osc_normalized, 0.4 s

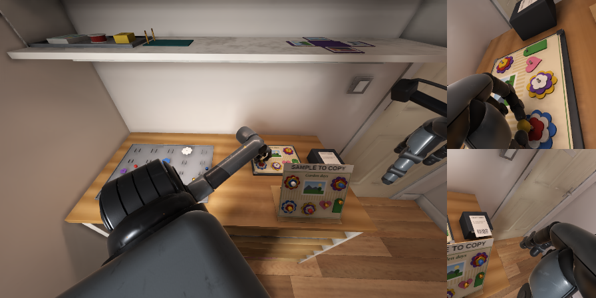R 505 13 390, 0 0 -100, 100 0 0, 96, tips 17 -13 122, 29 106 123, 6 107 125, -18 107 121. L 558 364 34, 0 -1 -100, -99 13 0, 3, tips 17 -32 107, 25 -58 109, 6 -45 63, -13 -42 57. Base. Head 54 44. Camera 98 66 624, 42 58 -70, 81 -59 0

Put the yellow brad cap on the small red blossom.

[0.000, 0.000, 0.000, 0.000, 0.000, 0.000, -1.00, 0.000, 0.000, 0.000, 0.000, 0.000, 0.000, 0.000, 0.000, 0.000, 0.000, 0.000, 0.000, 0.001, -0.033, -0.031, 0.000, 0.000, 0.000, 0.99, 0.000, 0.000, 0.000, 0.000, 0.000, 0.000, 0.000, 0.000, 0.000, 0.000, 0.000, 0.000, 0.000, 0.000, 0.000, 0.000, 0.000]
